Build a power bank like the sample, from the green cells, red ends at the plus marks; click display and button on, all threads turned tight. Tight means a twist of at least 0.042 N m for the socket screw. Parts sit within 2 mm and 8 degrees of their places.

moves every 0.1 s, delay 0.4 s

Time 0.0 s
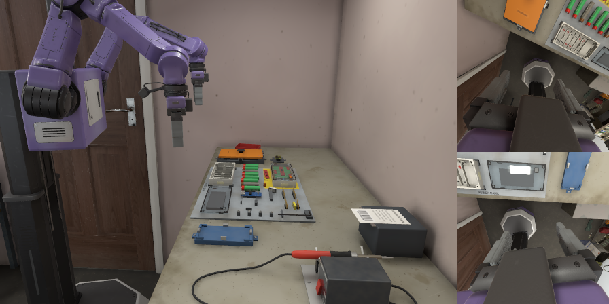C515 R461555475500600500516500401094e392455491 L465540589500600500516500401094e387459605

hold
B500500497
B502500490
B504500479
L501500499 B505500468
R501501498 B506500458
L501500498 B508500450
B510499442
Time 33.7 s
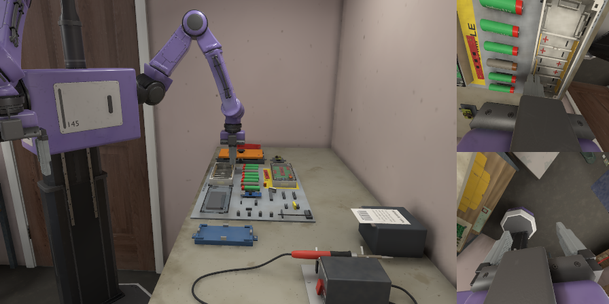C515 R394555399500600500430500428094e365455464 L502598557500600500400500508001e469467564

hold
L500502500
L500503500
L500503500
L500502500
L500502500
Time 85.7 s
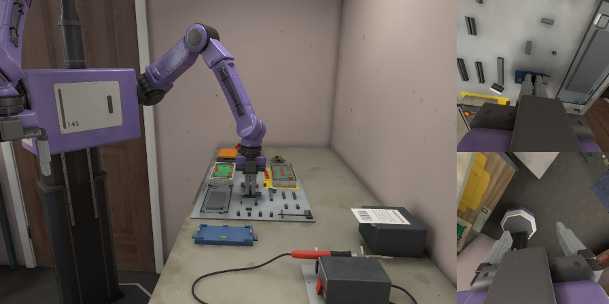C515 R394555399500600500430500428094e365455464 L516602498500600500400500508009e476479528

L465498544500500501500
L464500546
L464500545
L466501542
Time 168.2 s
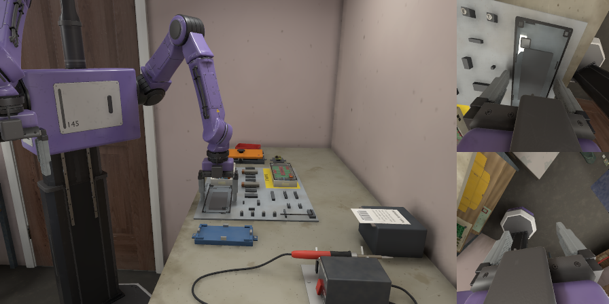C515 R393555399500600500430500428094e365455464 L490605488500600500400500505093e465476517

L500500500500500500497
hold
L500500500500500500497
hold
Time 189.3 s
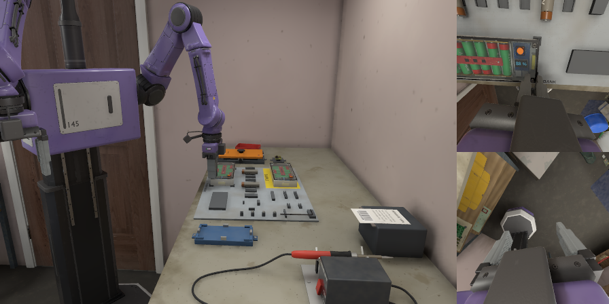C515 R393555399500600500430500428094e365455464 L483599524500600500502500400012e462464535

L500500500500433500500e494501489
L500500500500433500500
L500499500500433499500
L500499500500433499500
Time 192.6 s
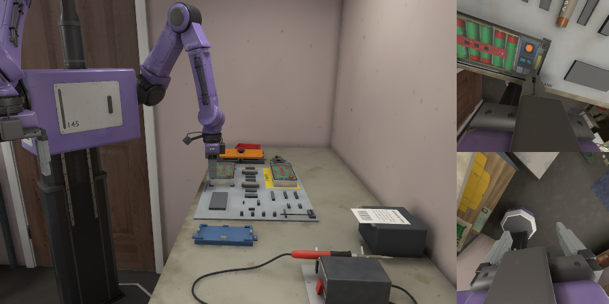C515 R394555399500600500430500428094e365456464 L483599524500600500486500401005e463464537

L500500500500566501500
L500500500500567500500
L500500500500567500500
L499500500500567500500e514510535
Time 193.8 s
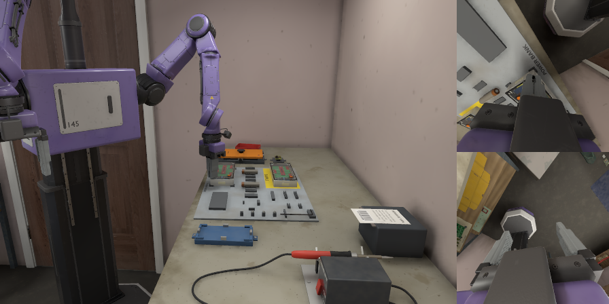C515 R394555399500600500430500428094e365455464 L483599524500600500452500588005e475473567

L499500501500567501500
L499500501500567501500
L499500501500563501500e503519520
L499500501500544501500
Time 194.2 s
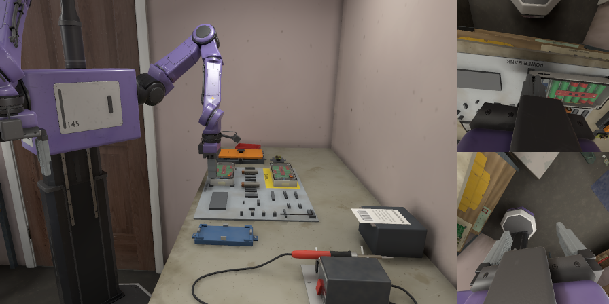C515 R394555399500600500430500428094e365455464 L483599524500600500533500595005e477480577

L499500501500522500510
L499500501500507500507
L500499500500497500500
L500499500500476500500
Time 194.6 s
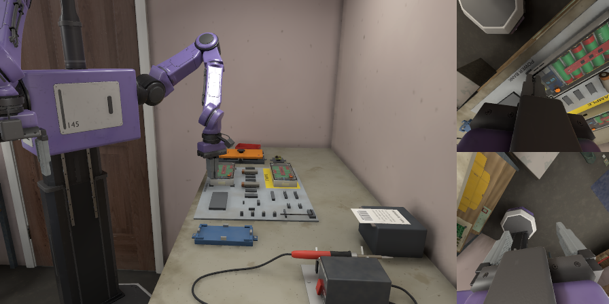C515 R394555399500600500430500428094e365456464 L483599524500600500590500543005e478487585

L500500500500454500500e498488489
L500500500500439500500
L500500499499434500500
L500500499500433500500e497481478
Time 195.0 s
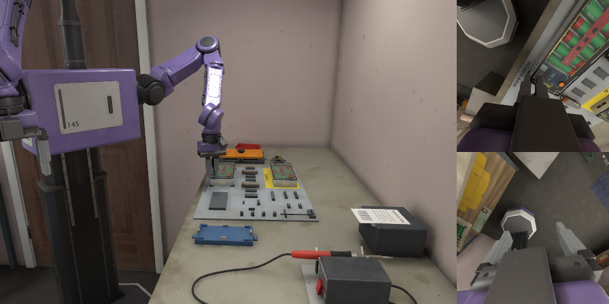C515 R393555399500600500430500428094e365456464 L483599524500600500594500535012e478486584

L500500500500432500500
L500500500500432500500
L500500500500432500500e492480471
L500500500500433500500
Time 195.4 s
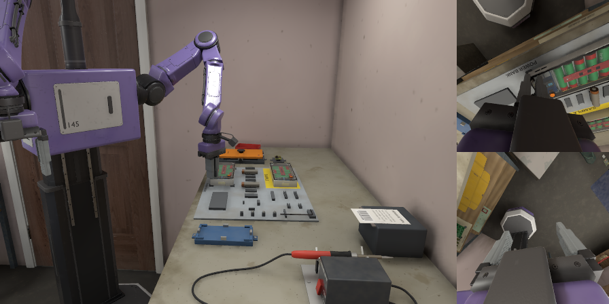C515 R394555399500600500430500428094e365456464 L483599524500600500547500588012e477480577

L500499500500433500500
L500499500500433500500e489483465
L500500500500433500500
L500500500500433500500
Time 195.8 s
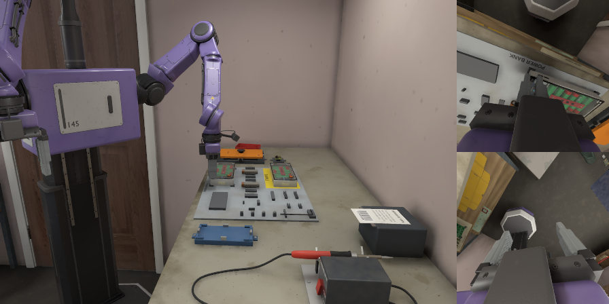C515 R394555399500600500430500428094e365456464 L483599524500600500466500594012e474473567

L501500500500433500500
L500500500500433500500
L500500500500433500500
L500500500500433500500
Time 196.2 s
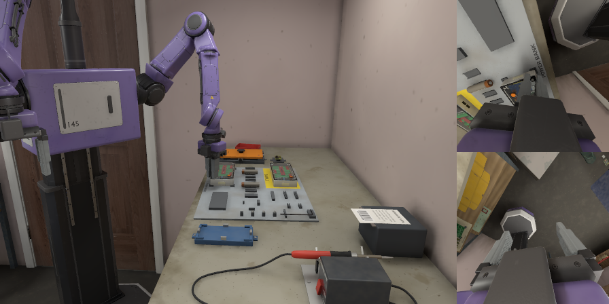C515 R393555399500600500430500428094e365455464 L483599524500600500408500538012e470467554

L500500500500433500500
L500500500500433500500
L500500500500433500500
L500500500500433500500
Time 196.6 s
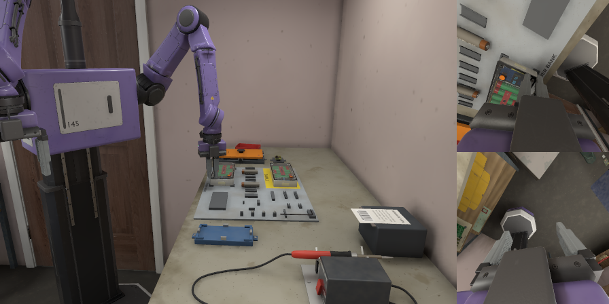C515 R393555399500600500430500428094e365455464 L483599524500600500410500457012e466465543

L500500500500433500500
L500499500500433500500
L500499500500434500500
L500500500500434500500e494500490
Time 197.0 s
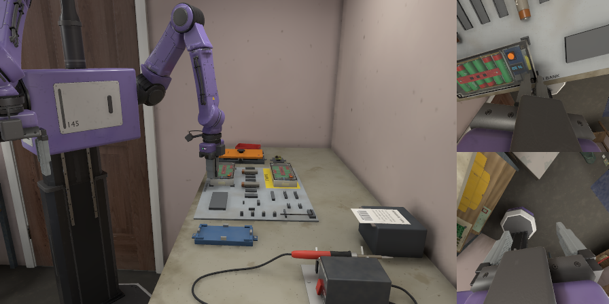C515 R394555399500600500430500428094e365455464 L483599524500600500471500404012e463464537

L500500500500433500500
L500500500500433500500
L501500500500433500500
L500500500500433500500
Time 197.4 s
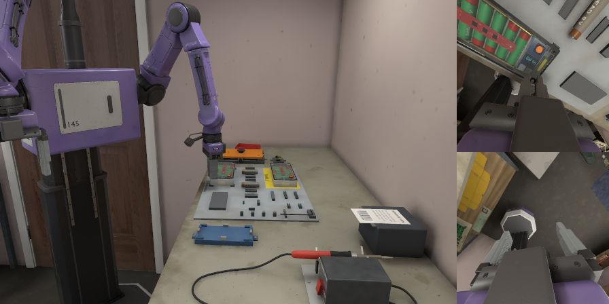C515 R394555399500600500430500428094e365455464 L483599524500600500551500414012e460464531

L500500500500433500500
L500500500500433499500
L500500500500437499500
L500500500500456500500
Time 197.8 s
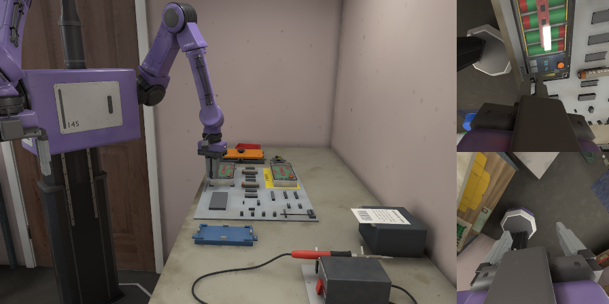C515 R394555399500600500430500428094e365456464 L483599524500600500598501480012e458465526

L500500500500478500500
hold
L500500500
hold
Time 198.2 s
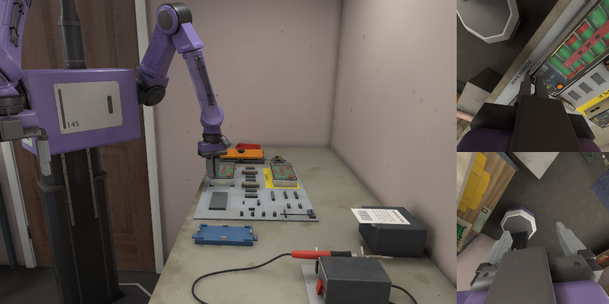C515 R394555399500600500430500428094e365456464 L483599524500600500582500557012e454466520

L500499500500501500488
hold
L500500500
hold
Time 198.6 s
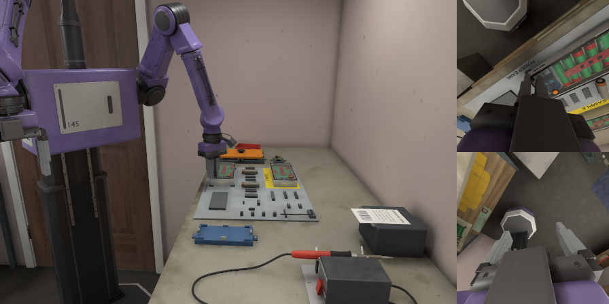C515 R394555399500600500430500428094e365456464 L483599524500600500575500566012e454466519

L501500500500504500500
L501500500500523500500
L501500500500545500500
L501500500500560500500
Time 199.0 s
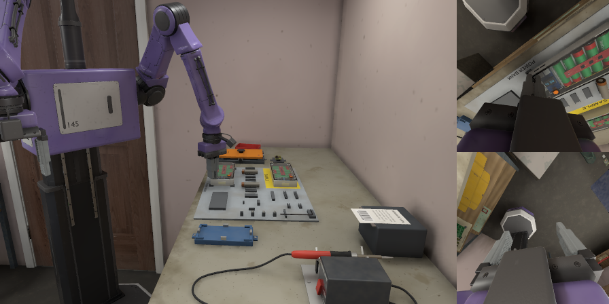C515 R393555399500600500430500428094e365456464 L483599524500600500576500565005e454466519

L500500500499566500500
L500500500499567500500
L500500500499567501500
L500500500500567501500
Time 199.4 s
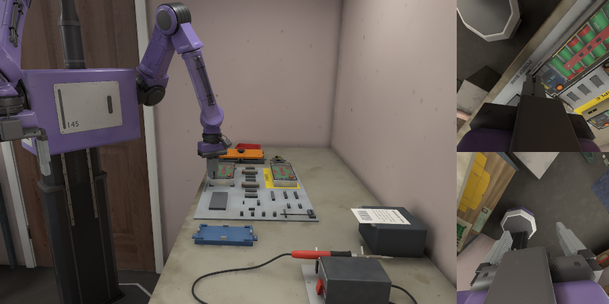C515 R393555399500600500430500428094e365456464 L483599524500600501596500527005e455465523

L500500500500567500500
L500500500500567500500
L500500500500567500500
L500500500500567501500
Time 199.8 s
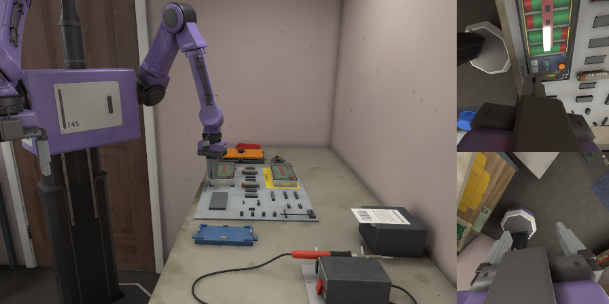C515 R394555399500600500430500428094e365456464 L483599524500600500585500447005e459464529

L500500500500567501500
L499500500500567501500
L499500500500567500500
L499500500500567500500
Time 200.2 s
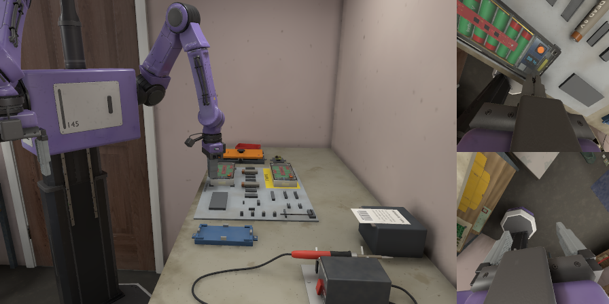C515 R393555399500600500430500428094e365456464 L483599524500600500518500402005e462464534

L499500501500567500500e511502524
L500500501500567501500
L500500501500567501500
L500500501500567501500
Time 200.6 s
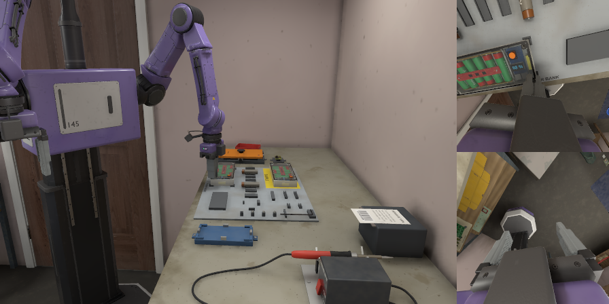C515 R394555399500600500430500428094e365456464 L483599524501600500439501421005e464464539

L500500501500567500500
L500500501500567500500
L500500501500567500500
L500500501500566500500
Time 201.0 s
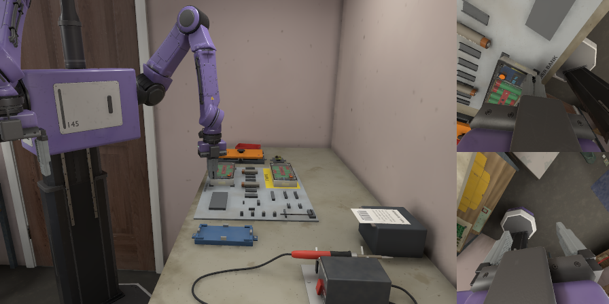C515 R393555399500600500430500428094e365455464 L483599524500600500400500492005e469466550

L500500501499567500500
L499500501500567500500e510520537
L499500501500567500500
L499500501500567500500
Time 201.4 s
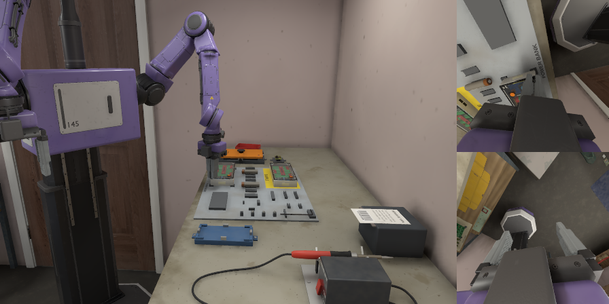C515 R393555399500600500430500428094e365455464 L483599524500600500427500569005e473470561

L500500500500567501500e507521529
L499500500500567501500
L499500500500567501500e505521525
L499500500500567500500
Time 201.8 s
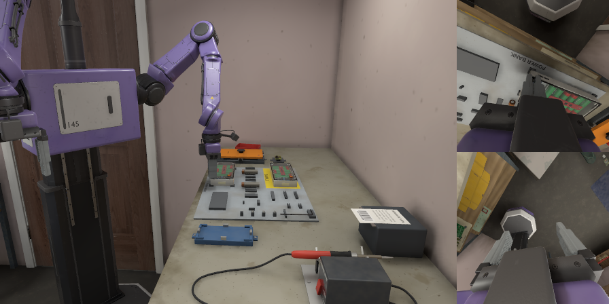C515 R394555399500600500430500428094e365456464 L483599524500600500502500600005e476477573

L500500500500563500500e503519520
L500500500500544500500
L500500500500522500510
L499500500500507500507
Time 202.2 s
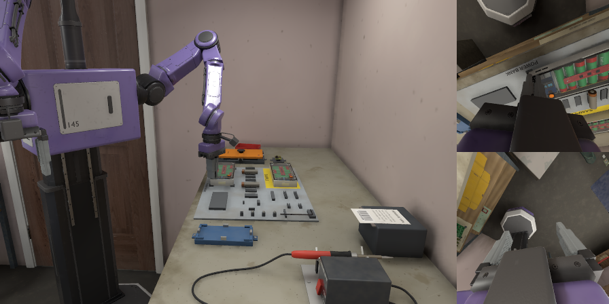C515 R394555399500600500430500428094e365456464 L483600524500600500575500566005e478484582

hold
hold
L500500500500496501500
L500500500500476500500
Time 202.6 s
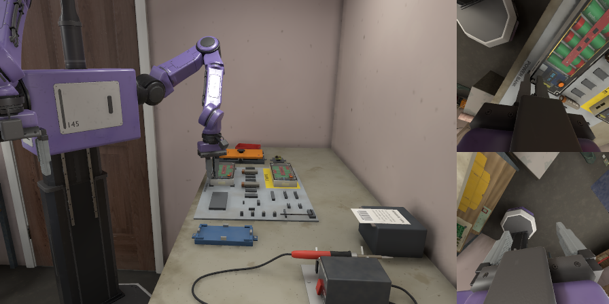C515 R394555399500600500430500428094e365456464 L483600524500600500595500532012e478488585

L500500500500454500500e499489489
L500499500500439500500
L500499500499434500500
L500500500500433500500e495480478
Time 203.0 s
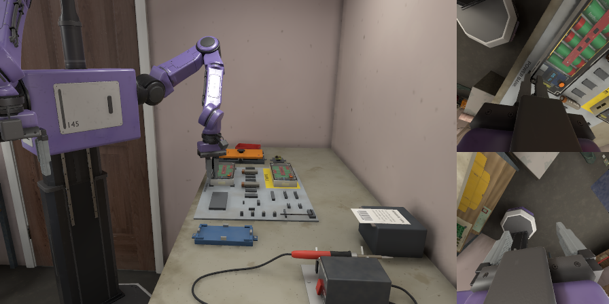C515 R394555399500600500430500428094e365456464 L483600524500600500592500540012e478487584

L500500500500432500500
L501500500500432500500e494481474
L501499500500432499500
L500500500500433500500e492481470
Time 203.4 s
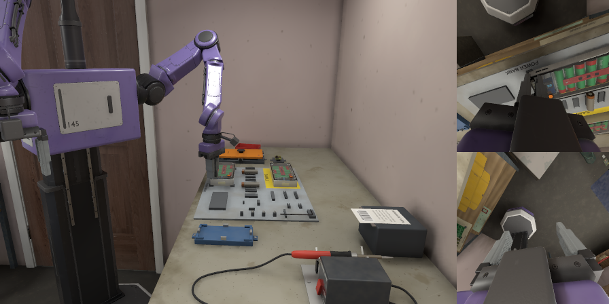C515 R393555399500600500430500428094e365455464 L483600524500600500537500593012e477480578

L500500500500433500500
L500500500500433500500e490484467
L500500500500433500500
L500500500500433500500
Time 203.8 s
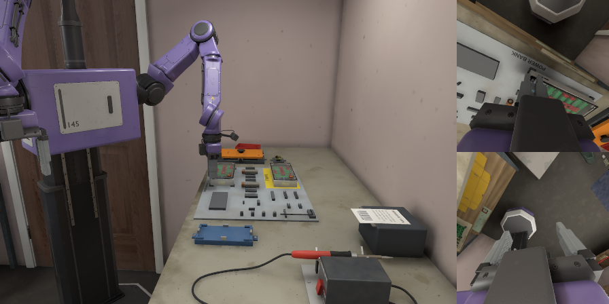C515 R394555399500600500430500428094e365456464 L483599524500600500456500590012e474473567

L500500500500433500500
L500500500500433500500
L500500500500433500500
L500500500500433500500
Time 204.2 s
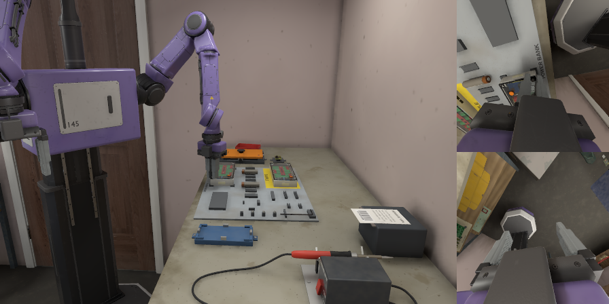C515 R394555399500600500430500428094e365455464 L483600524500600500404500528012e470467555

L500500500500433500500
L500500500500433500500
L500499500500433500500
L500499500500433500500
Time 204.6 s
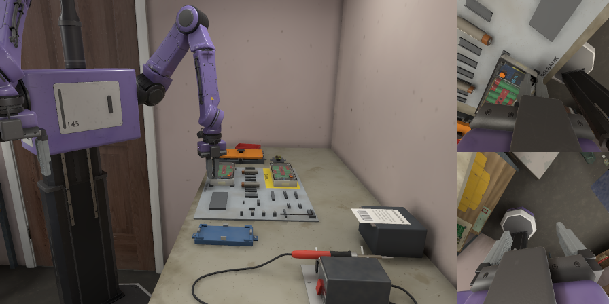C515 R393555399500600500430500428094e365455464 L483600524500600500415500448012e466465544

L500500500500433500500
L500500500500433500500
L500500500500433500500
L500500500500433500500
